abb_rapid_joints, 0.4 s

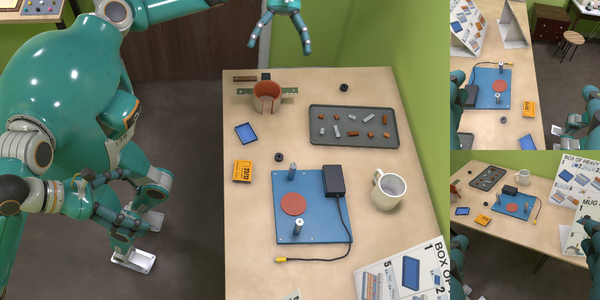R joints 22 77 52 131 -73 90 -80, 346 -313 449, 69 45 -57, 61 -79 11, 126, tips 0 -75 146, 12 74 147, -12 74 147. L joints 73 61 -12 77 -63 92 -126, 537 219 432, 13 -85 -51, -97 -22 11, 126, tips 0 75 145, 12 -74 147, -12 -74 147. Torso joints 468. Base. Camera 657 -648 1262, -17 52 -84, 96 28 -2
T_ROB_R: MoveAbsJ [21.6,77.3,52.3,131.2,-73.3,90.5,-80.4], vmax, fine, tool0;
T_ROB_R: g_MoveTo 126.1;
T_ROB_R: Set_thumb [0.0,-74.9,145.6];
T_ROB_R: Set_index [11.5,73.6,146.7];
T_ROB_R: Set_middle [-11.5,73.6,146.7];
T_ROB_L: MoveAbsJ [72.7,61.3,-11.9,76.7,-62.6,92.4,-125.7], vmax, fine, tool0;
T_ROB_L: g_MoveTo 126.1;
T_ROB_L: Set_thumb [0.0,75.2,145.4];
T_ROB_L: Set_index [11.5,-74.1,146.5];
T_ROB_L: Set_middle [-11.5,-74.1,146.5];
Set_torso [467.7];
Set_base [0.0,0.0,0.0];

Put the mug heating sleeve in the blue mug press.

T_ROB_R: MoveAbsJ [21.6,77.2,52.5,131.2,-73.1,90.7,-80.4], vmax, fine, tool0;
T_ROB_L: MoveAbsJ [72.6,61.4,-11.8,77.2,-62.5,92.2,-125.4], vmax, fine, tool0;
Set_base [78.1,48.5,-6.5];
